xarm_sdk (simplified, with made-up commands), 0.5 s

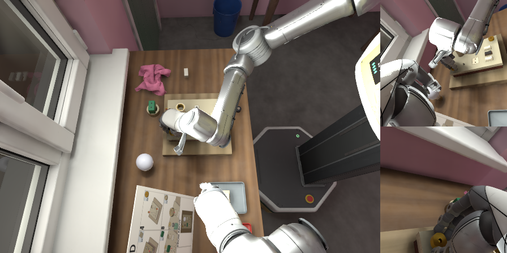R 664 -5 86, 0 0 -100, 77 -64 0, 19, tips 16 33 135, 26 69 136, 7 68 136, -11 44 71. L 531 269 288, 0 0 -100, -51 86 1, 73, tips 9 10 133, 16 -111 135, 7 -47 80, -11 -43 71. Base. Camera 578 290 871, 2 -37 -93, -100 0 -3
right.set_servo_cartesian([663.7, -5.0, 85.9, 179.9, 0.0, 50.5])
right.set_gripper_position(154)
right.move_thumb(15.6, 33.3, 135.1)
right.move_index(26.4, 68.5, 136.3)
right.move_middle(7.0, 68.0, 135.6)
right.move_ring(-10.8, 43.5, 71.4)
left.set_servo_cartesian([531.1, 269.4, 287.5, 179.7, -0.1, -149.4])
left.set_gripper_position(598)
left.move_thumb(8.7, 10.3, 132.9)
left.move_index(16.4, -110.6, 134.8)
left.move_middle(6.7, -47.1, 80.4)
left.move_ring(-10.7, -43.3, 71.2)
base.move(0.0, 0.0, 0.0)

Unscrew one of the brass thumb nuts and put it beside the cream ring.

right.set_servo_cartesian([664.2, -5.8, 85.3, 179.8, 0.1, 71.5])
right.set_gripper_position(13)
right.move_thumb(16.9, 46.8, 131.2)
right.move_index(24.3, 60.0, 133.7)
right.move_middle(6.1, 62.1, 133.2)
right.move_ring(-10.8, 43.5, 67.0)
left.set_servo_cartesian([530.9, 268.8, 287.8, 179.7, 0.0, -149.4])
left.set_gripper_position(595)
left.move_thumb(8.3, 9.7, 133.4)
left.move_index(16.3, -112.3, 134.8)
left.move_middle(6.7, -47.1, 80.6)
left.move_ring(-10.7, -43.3, 71.1)
base.move(0.1, 0.1, 0.0)
